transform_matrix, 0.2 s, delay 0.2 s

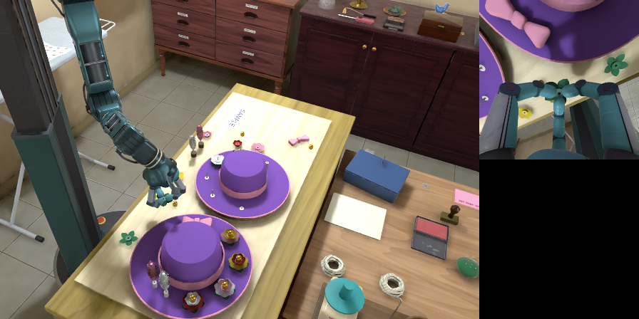R 281 -336 82, 0 -1 -100, -100 6 0, 12, tips 0 -14 136, 13 7 136, -12 7 137. Base. Camera 351 -1162 1001, 13 72 -68, 99 -13 5
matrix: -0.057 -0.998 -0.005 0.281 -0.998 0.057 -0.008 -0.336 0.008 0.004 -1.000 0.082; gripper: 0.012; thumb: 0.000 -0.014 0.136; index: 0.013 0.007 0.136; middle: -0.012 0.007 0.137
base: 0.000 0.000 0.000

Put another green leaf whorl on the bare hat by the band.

matrix: 0.250 -0.968 0.004 0.340 -0.968 -0.250 0.002 -0.281 -0.001 -0.005 -1.000 0.097; gripper: 0.000; thumb: 0.000 -0.009 0.133; index: 0.006 0.003 0.132; middle: -0.005 0.003 0.132
